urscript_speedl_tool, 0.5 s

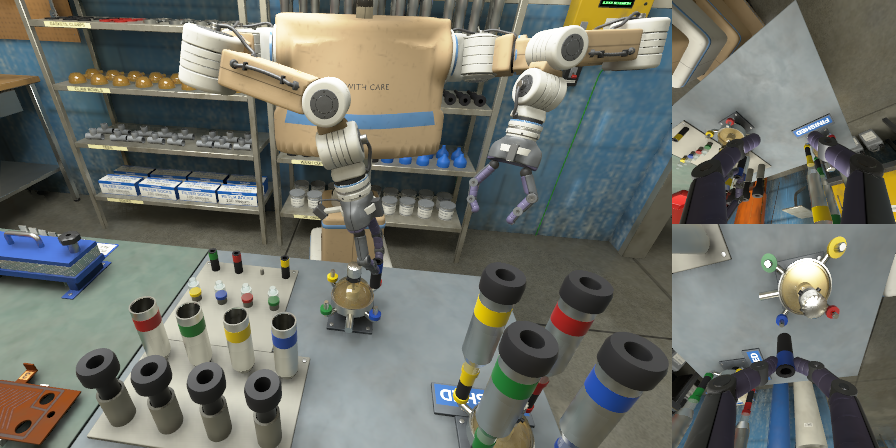R 88 425 532, 32 94 -11, 34 -1 94, 12, tips 0 -13 144, 0 15 146. L 327 357 622, -21 94 -28, 79 0 -61, 54, tips 0 36 146, 0 -35 147. Base. Camera 1357, 1 54 84, 100 -3 0

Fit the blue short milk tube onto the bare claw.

speedl(in_tool([0.010, -0.005, 0.066, 0.01, 0.00, 0.04]), a=5) # right
rq_move(255) # right
set_thumb([0.000, 0.000, 0.000]) # right
set_index([0.000, 0.000, 0.000]) # right
speedl(in_tool([0.000, -0.001, 0.000, 0.00, 0.00, 0.00]), a=5) # left
rq_move(145) # left
set_thumb([0.000, 0.000, 0.000]) # left
set_index([0.000, 0.000, 0.000]) # left
set_base([0.000, 0.000, 0.000])
